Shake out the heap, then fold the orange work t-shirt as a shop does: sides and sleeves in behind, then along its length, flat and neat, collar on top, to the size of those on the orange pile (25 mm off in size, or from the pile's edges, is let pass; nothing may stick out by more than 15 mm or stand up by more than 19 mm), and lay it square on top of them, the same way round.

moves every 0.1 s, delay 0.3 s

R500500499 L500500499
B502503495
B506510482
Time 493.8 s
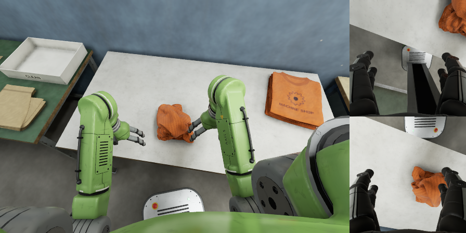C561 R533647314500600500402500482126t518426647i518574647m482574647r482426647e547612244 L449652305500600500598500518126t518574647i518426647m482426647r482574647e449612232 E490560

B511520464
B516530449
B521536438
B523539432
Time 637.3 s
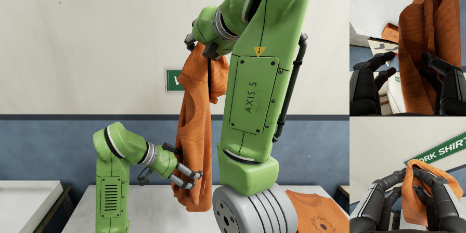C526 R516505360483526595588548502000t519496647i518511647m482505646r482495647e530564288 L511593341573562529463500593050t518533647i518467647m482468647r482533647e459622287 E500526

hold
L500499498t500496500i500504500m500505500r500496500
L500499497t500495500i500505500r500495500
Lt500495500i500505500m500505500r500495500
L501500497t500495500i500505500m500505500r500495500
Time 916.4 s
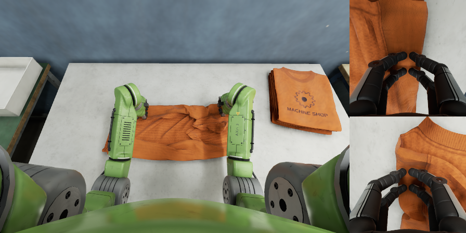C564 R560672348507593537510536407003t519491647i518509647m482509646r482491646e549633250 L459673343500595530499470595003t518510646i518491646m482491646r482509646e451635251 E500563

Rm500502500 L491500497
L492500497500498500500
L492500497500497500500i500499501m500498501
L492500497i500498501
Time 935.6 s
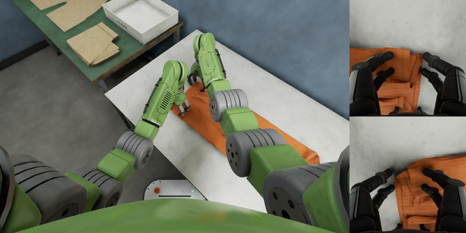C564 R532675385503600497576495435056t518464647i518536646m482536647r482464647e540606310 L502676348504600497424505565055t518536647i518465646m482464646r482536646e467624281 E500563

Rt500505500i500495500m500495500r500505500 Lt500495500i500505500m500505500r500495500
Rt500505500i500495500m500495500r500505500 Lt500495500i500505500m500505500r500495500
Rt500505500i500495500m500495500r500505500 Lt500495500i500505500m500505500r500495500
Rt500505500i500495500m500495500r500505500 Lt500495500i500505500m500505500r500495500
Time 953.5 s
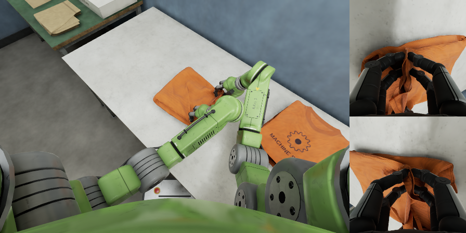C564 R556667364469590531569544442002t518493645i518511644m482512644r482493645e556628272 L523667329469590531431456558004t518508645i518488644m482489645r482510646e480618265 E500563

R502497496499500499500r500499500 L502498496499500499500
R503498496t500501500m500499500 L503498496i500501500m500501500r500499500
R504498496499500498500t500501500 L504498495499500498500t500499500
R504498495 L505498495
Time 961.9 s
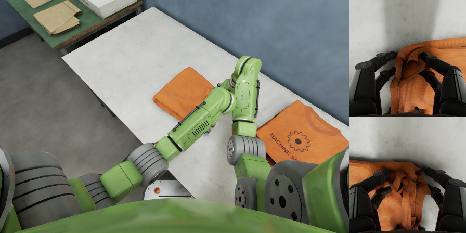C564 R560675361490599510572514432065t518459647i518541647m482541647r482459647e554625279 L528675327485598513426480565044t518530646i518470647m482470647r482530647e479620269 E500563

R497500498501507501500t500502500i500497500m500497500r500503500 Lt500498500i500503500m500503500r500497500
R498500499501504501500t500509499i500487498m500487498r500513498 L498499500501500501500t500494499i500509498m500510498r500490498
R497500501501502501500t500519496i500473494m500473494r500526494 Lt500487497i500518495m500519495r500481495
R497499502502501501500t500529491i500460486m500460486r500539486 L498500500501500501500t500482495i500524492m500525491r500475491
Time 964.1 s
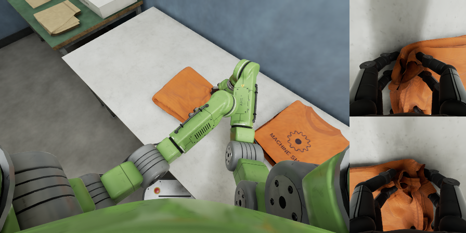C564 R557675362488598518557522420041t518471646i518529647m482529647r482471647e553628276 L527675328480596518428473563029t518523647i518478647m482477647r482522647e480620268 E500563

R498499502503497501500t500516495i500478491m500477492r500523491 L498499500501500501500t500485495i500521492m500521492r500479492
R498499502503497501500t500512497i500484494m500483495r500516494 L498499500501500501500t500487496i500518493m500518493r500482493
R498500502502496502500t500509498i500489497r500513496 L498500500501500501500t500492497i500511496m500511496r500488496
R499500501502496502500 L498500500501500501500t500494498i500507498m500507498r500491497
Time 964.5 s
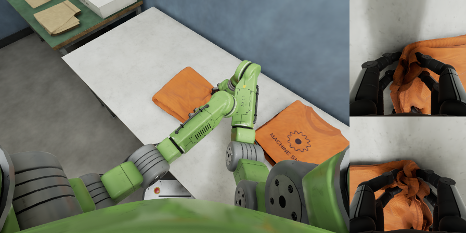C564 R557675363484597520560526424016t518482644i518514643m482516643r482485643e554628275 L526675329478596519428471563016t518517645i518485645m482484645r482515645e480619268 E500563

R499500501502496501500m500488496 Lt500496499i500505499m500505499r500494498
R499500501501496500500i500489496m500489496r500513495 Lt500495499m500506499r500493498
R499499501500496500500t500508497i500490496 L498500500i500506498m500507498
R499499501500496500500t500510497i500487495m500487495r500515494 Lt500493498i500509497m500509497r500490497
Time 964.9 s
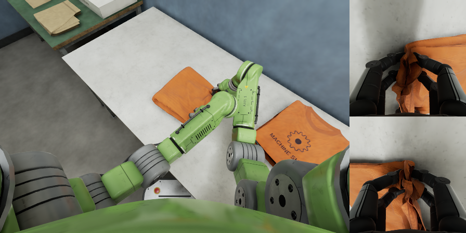C564 R556675364481596522563529428004t518488643i518508642m482510642r482489643e554629275 L526674329477595521429469563005t518512644i518491643m482490643r482511644e480619268 E500563

R498500501500496500500t500511496i500485494m500485494r500517493 L498500500t500492497r500489496
R498500500500496500500t500512495i500484493m500484493r500518492 L498500500499500499500t500493497r500490496
Rt500511495i500485493r500518492 Lt500494498i500507498m500507498r500492497
Rt500510496i500487495m500487495r500516494 Lt500496499i500505499m500505499r500494499
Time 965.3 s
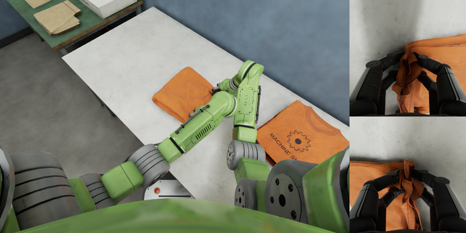C564 R556675365479595522567530432004t518488644i518508643m482510643r482489644e555628276 L526674329477595521429469563006t518512645i518491644m482489644r482511645e480619268 E500563

R499500500t500509497i500489496m500489496r500514495 Lt500497499i500503499m500504499r500496499
Rt500508497i500490496m500490496r500513495 Lt500497499i500502499m500503499r500497499
Rt500507498i500491497m500491497r500511496 Lt500498500i500501500m500502500r500498500
Rm500490497 Lt500497499i500502499r500497499
Rt500513494i500483492m500483492r500519491 Lt500492497i500510496m500510496r500489496
Rt500514493i500481491m500481491r500521490 Lt500486494i500519492m500519492r500481491
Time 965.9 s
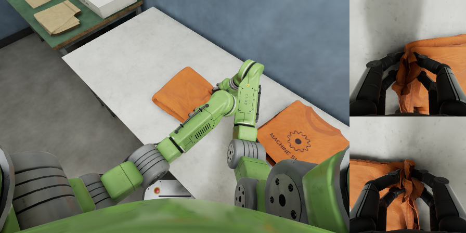C564 R556675365478595521569530434004t519489645i518509644m482510644r482489645e555628277 L525674329478595520428470563007t518512646i518490645m482488645r482511646e480619268 E500563

Rt500514493i500480490m500481491 Lt500485493i500521490m500521490r500479489
Lt500485493r500479489
Lt500484493i500520490m500520490r500478489
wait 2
R499494500499499499500 L498495500499500499500
R498488500498498498500 L497489500498500498500
R497484502498497497500m500481491 L496484501498500498500m500521490
R496482503498497497500 L496482502498500498500
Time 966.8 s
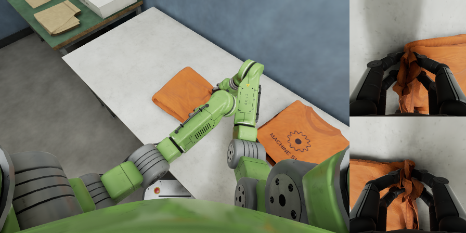C564 R556675365478595521569530434003t519489645i518508644m482509644r482489645e555628277 L525674330478595520428470563004t519511646i518491645m482490645r482510645e480619268 E500563

R494480503498498497500r500521490 L495480503498499497500
R493477504498499497500 L493479505498499497500
R491476506497500497500 L491477506497500497500
R491475507497500497500 L490476507497500497500i500521489
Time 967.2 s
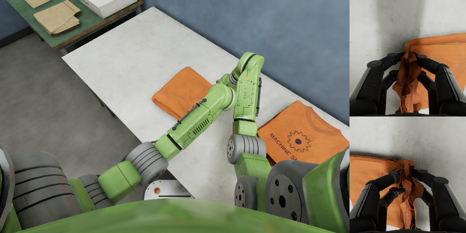C564 R555668366481597517572526436003t519489645i518508644m482509644r482489645e555625280 L524668330481597517427474564004t519511646i518491645m482490645r482510645e479617269 E500563

R490475508497499497500 L489475507497500497500
R489475508498499497500 L489475508498500498500
R487475509498500497500 L488475509498500498500
R486475510498500497500 L486476510498500498500
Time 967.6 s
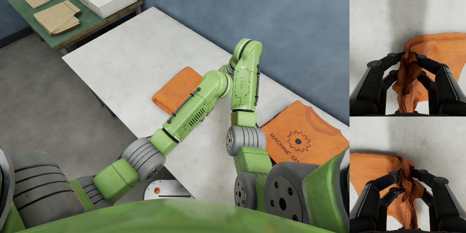C564 R552659368485598513573520435003t519489645i518508644m482509644r482489645e553620285 L521659333485598513426480564004t519511646i518491645m482490645r482510645e477614271 E500563

R485475512498500497500r500521490 L484475511498500498500
R485475512498500497500 L484475512498500498500
R484475512498500498500 L484475513498500498500
R485477511498499498500 L485477512498500498500
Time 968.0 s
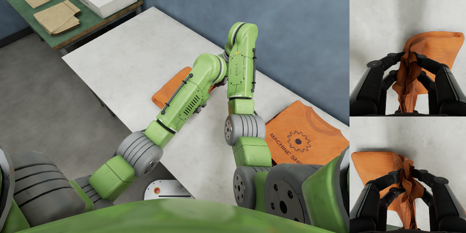C564 R547649373489599510574515435003t519489645i518508644m482509644r482490645e551612292 L516649337489599510426485565004t519510646i518491645m482490645r482510645e476608273 E500563

R490485507 L490485507e496487507
R496493502 Le498493503
L499499498500500500500
hold
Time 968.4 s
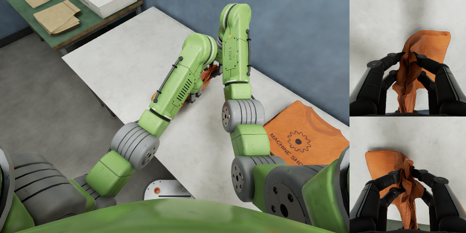C564 R541639378492599507575510435003t519489645i518508644m482509645r482490645e548603299 L510639342492599507425489565004t519510646i518491645m482490645r482510645e474602277 E500563

hold
hold
hold
R500498499 L499498499
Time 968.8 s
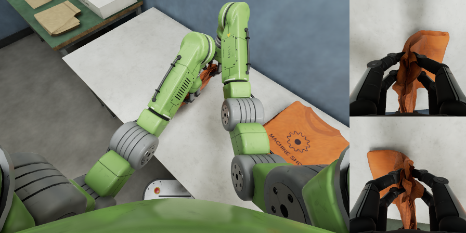C564 R541640378492599507575510435003t519489645i518508644m482509645r482490645e547603300 L510640342492599507425489565004t519510646i518491645m482490645r482510645e473601277 E500563

R500495499 L500495499
R500488498e500491502 L500489499e500488501
R499481498e500483502 L499482498e500481501
R499475499e500476502 L499475498e500476501
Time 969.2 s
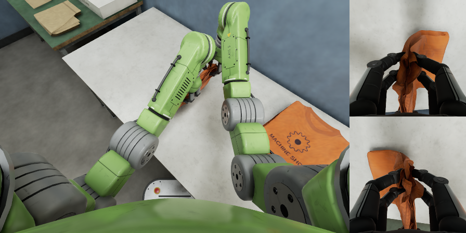C564 R541639378492599507575510435003t519489645i518508644m482509645r482490645e547603300 L510639342492599507425489565004t519510646i518491645m482490645r482510645e473601277 E500563

R499472498e500473502 L499471498e500474502
R500470499e500472502 L499470499e501473502
R500474499e500475502 L499475499e500475502
R500476499e500476502 L499477499e500477502
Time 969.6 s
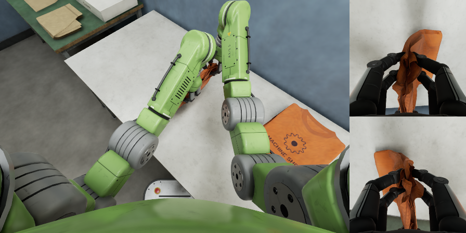C564 R541638378492599507575510435003t519489645i518508644m482509645r482490645e547603300 L510638342492599507425489565004t519510646i518491645m482490645r482510645e473601277 E500563

R499477499e500477501 L499477499e500478501
R499475499e500477502 L500476499e500477502
R499477498e500478502 L499477498e500478501
R499477498e500478501 L499478498e500478501
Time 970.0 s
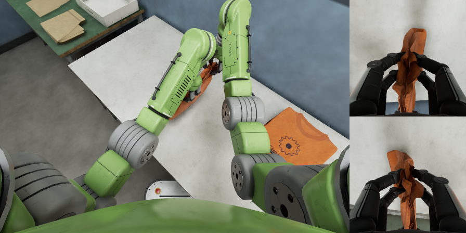C564 R541637378492599507575510435003t519489645i518508644m482509645r482490645e547603301 L510637342492599507425489565004t519510646i518491645m482490645r482510645e473600277 E500563

R499477498e500477501 L499477499e500478502
R499476499e500477502 L499477499e500478502
R500479499e500479502 L499479499e500479501
R500483499e500481501 L499483499e500482501
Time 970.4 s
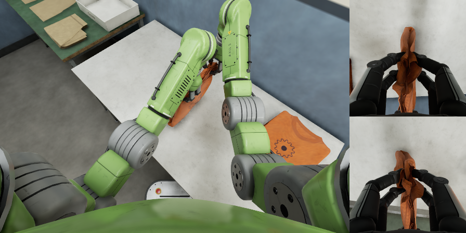C564 R541637378492599507575510435003t519489645i518508644m482509645r482490645e547603300 L510637342492599507425489565004t519510646i518491645m482490645r482510645e473600277 E500563

R500489499e500486500 L499489498e499487500
R499495498e500493500 Le500494501
R499498498e500498501
Re500500501 L500499499
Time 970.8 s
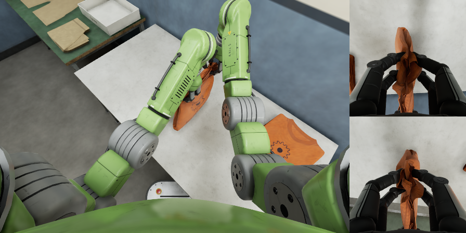C564 R541638378492599507575510435003t519489645i518508644m482509645r482490645e547602300 L510638343492599507425489565004t519510646i518491645m482490645r482510645e473600277 E500563

hold
hold
hold
hold
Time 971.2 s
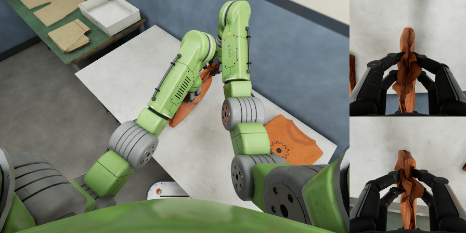C564 R541639378492599507575510435003t519489645i518508644m482509645r482490645e547602300 L510639342492599507425489565004t519510646i518491645m482490645r482510645e473599277 E500563

hold
hold
hold
hold
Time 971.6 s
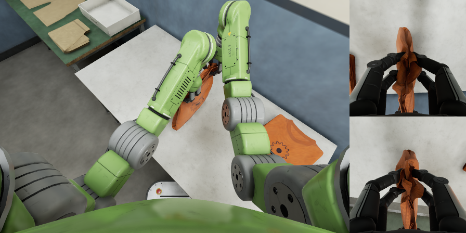C564 R541639378492599507575511435003t519489645i518508644m482509645r482490645e547602300 L510638342492599507425489565004t519510646i518491645m482490645r482510645e473599277 E500563

hold
hold
hold
hold
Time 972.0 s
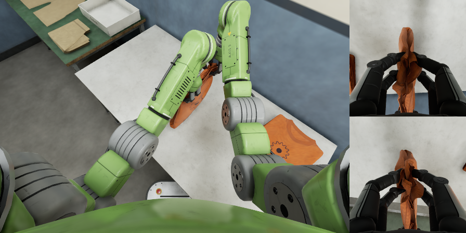C564 R541639378492599507575510435003t519489645i518508644m482509645r482490645e547602300 L510638342492599507425489565004t519510646i518491645m482490645r482510645e473599277 E500563

hold
hold
hold
hold
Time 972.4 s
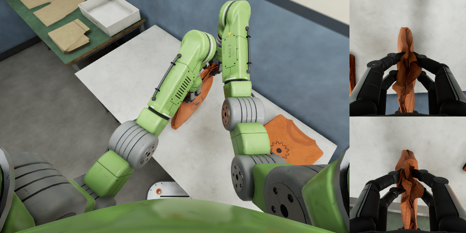C564 R541639378492599507575511435003t519489645i518508644m482509645r482490645e547602300 L510638342492599507425489565004t519510646i518491645m482490645r482510645e473599277 E500563

hold
hold
hold
hold
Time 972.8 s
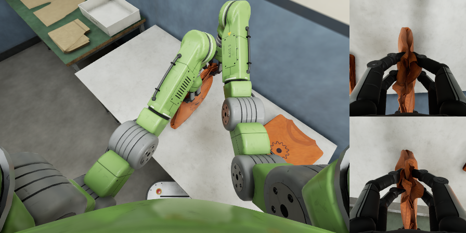C564 R541639378492599507575510435003t519489645i518508644m482509645r482490645e547602300 L510638342492599507425489565004t519510646i518491645m482490645r482510645e473599277 E500563

hold
hold
hold
hold
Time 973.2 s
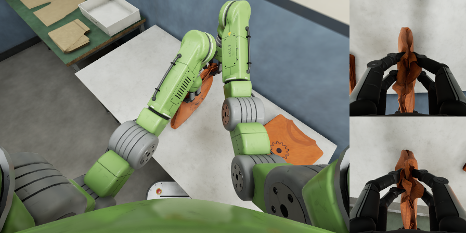C564 R541639378492599507575511435003t519489645i518508644m482509645r482490645e547602300 L510638342492599507425489565004t519510646i518491645m482490645r482510645e473599277 E500563

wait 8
R499499497500501500500 L498499498
R499498495500502500500 L496498497500502500500
R498497492500503501500 L494498496501503500500
R498496490501504501500 L492497495501504500500
R497496487502506501500 L490496493501506501500
R496496484502507501500 L489496492502507502500
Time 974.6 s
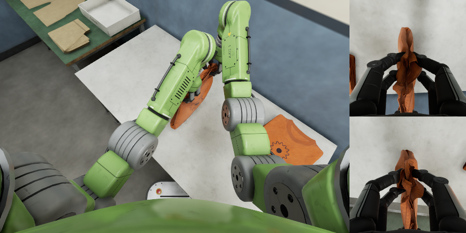C564 R541638377492599507574511434003t519489645i518508644m482509645r482490645e547602299 L509638342492599507426489566004t519510646i518491645m482490645r482510645e473599276 E500563

R495496481502508502500 L487496491502508502500
R496495480502509502500e500505482 L486496491502509502500e492505490
R495495478502510502500e500503479 L484495490503510503500e492509489
R494495477502510502500e499503476 L484495490503511503500e491510488
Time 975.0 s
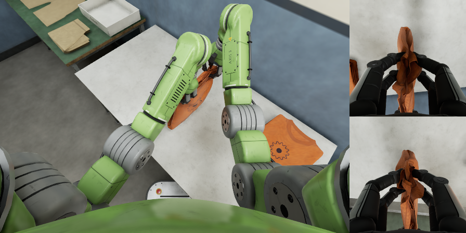C564 R540637373491599510568513428003t519489645i518508644m482509645r482490645e547605295 L506637340491599510431487571003t519510646i518491645m482490645r482510645e470599273 E500563

R493495475502511502500t500514493e499504474 L483495489503511502500e490508487
R493494473503512502500e499505473 L482494490503511502500e489507486
R493494472503512502500e499506471 L482495489503512503500e489508486
R492495472503512502500 L483495489503513503500
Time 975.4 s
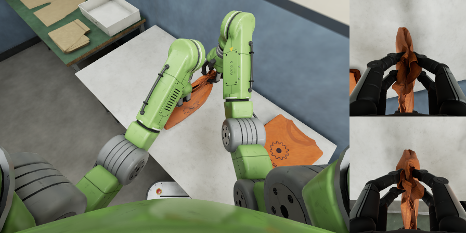C564 R538636364490598515557518420003t518489645i518508644m482509644r482490645e547608285 L500636337490598515443482580003t519510646i518491645m482491645r482510645e466603268 E500563

R491495472503512502500 L483494490504512502500
R491495472503512502500e499506471 L484494491504512502500
R491494472503512501500 L484495491504512502500
R491494472503512501500 L485495490503512502500
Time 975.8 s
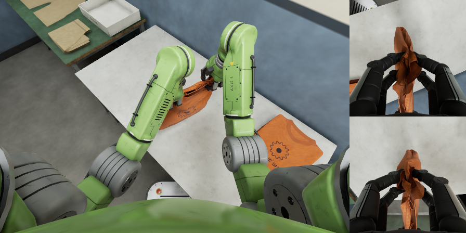C564 R535634354490597522542524412003t518489645i518508644m482509644r482490645e546610273 L493634333490597521458477588003t519510646i518491645m482491645r482510645e462606261 E500563

R491495473503511501500 L486495490503512502500
R491496474503511501500 L487495491504511501500
R491496476503511501500 L488496492504510501500
R491496477503510500500 L489496493503509501500
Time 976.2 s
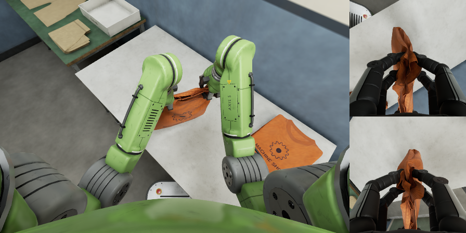C564 R532632343493596528526529408003t518489645i518508644m482509644r482490645e546614261 L486632330493596528474471592003t519510646i518491645m482491645r482510645e456608254 E500563

R492496479502508500500 L490496494502509501500
R493497482502507500500 L492496494502508501500
R494497485502506500500 L493497495502506500500r500478489
R495498487501505500500 L494498496502505500500
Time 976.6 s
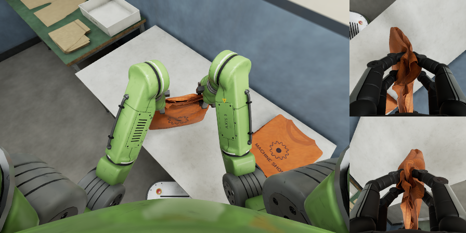C564 R528630333496594534511534407003t518489645i518508644m482509644r482490645e546617252 L481630327496594534488466593003t519510646i518491645m482491645r482510645e452610248 E500563

R497498491501504500500 L496499497502504500500
R498499494 L498499497
R499499497500501500500
hold
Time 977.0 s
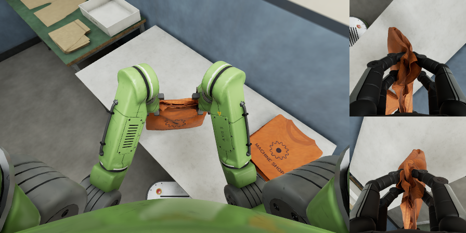C564 R525629327500593537503537407003t518489645i518508644m482509644r482490645e548618247 L478629326500593537497463593003t519510646i518491645m482491645r482510645e450611244 E500563

hold
L500499499500501500500
hold
hold
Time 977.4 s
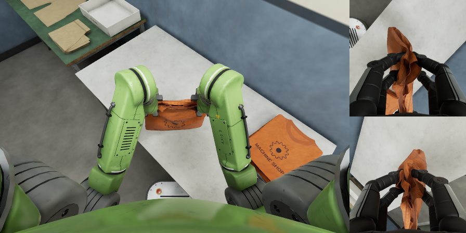C564 R525629326500593537500537407003t518489645i518508644m482509644r482490645e548618246 L478629325500593537499463593003t519510646i518491645m482491645r482510645e450612243 E500563

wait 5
B500500499
B501499493
B502498483
B502497472
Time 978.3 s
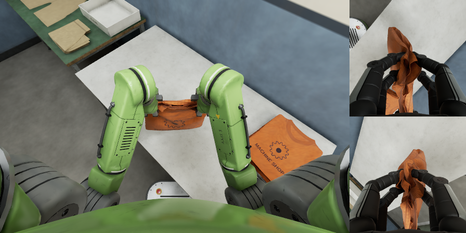C564 R525629326500593537501537407003t518489645i518508644m482509644r482490645e548618246 L478629325501593537500463593003t519510646i518491645m482491645r482510645e450612243 E500563

B503496463
B504495454
B505494445
B505493437
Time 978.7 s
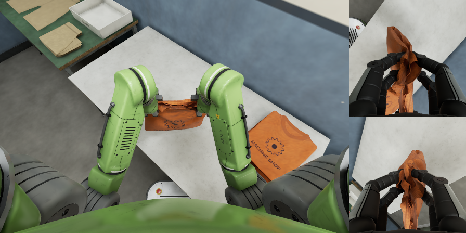C564 R525629326501593537501537407003t518489645i518508644m482509644r482490645e548618246 L478629325501593537500463593003t519510646i518491645m482491645r482510645e450612242 E500563

B506493431
B506492426
B506491421
B507491418
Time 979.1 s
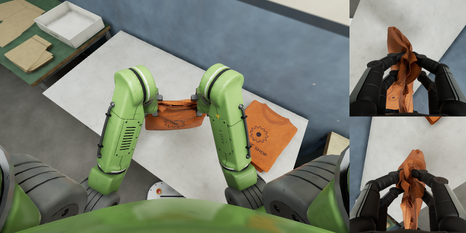C564 R525629326500593537501537407003t518489645i518508644m482509644r482490645e547618247 L478629325501593537500463593003t519510646i518491645m482491645r482510645e449612241 E500563

B507491416
B507491416
B507491417
B507491419
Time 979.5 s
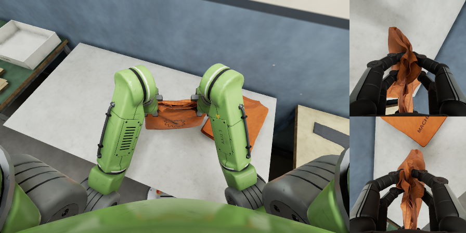C564 R525629326500593537501537407002t518489645i518508644m482509644r482490645e547618247 L478629325501593537500463593003t519510646i518491645m482491645r482510645e449612241 E500563

B506491423
B506492427
B505493433
B505493440
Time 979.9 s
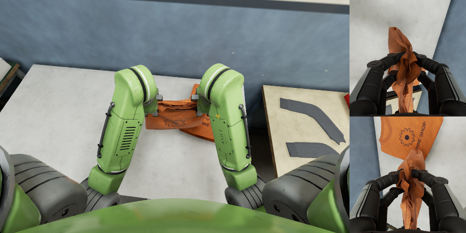C564 R525629326500593537501537407002t518489645i518508644m482509644r482490645e547618247 L478629325501593537500463593003t519510646i518491645m482491645r482510645e449612241 E500563

R499499498500501500500 B504494448
B504496456
B503497465
B503497475
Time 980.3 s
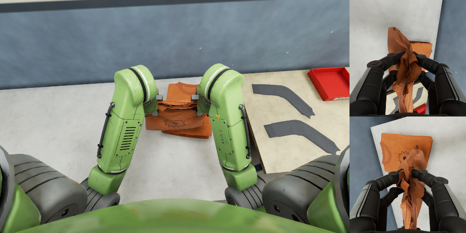C564 R525629326500593537500537407002t518489645i518508644m482509644r482490645e547618246 L478629325500593537500463593003t519510646i518491645m482491645r482510645e449612242 E500563

B501498486
hold
hold
R499499498 L499499498
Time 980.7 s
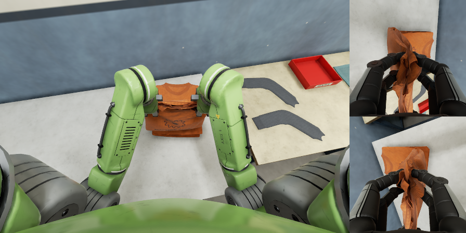C564 R525629325500593537500537407002t518489645i518508644m482509644r482490645e547617246 L478629325500593537500463593003t519510646i518491645m482491645r482510645e449612243 E500563

hold
hold
hold
hold
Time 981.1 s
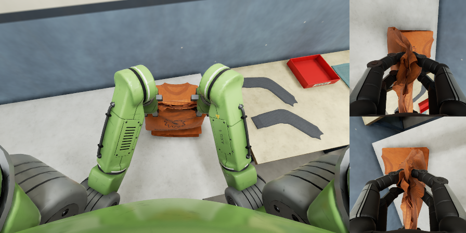C564 R525629326500593537500537407002t518489645i518508644m482509644r482490645e548617246 L478629325501593537500463593003t519510646i518491645m482491645r482510645e450612243 E500563

hold
hold
hold
hold
